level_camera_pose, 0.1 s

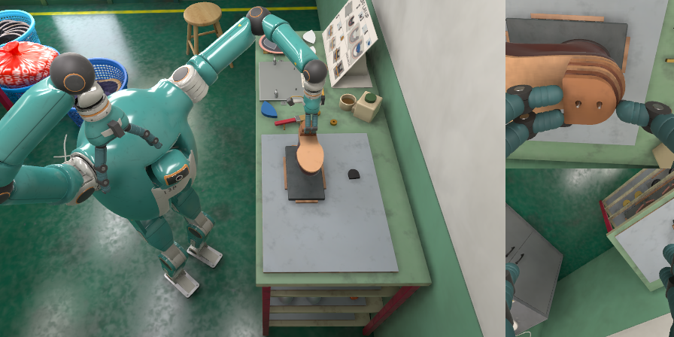R -287 653 488, 16 98 -11, 58 -1 82, 126, tips 0 -75 146, 12 74 147, -12 74 147. L 175 990 899, 1 100 -2, 1 2 100, 43, tips 0 31 130, 12 -29 131, -12 -29 131. Base. Camera 1225, -2 81 58, 100 2 0
R428663372516598489558499582126t500500500i500500500m500500500 L544747475501600498501502600043t500500500i500500500m500500500 B500500500

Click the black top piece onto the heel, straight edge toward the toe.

L544747475501600498501502600046t500502500i500498500m500498500
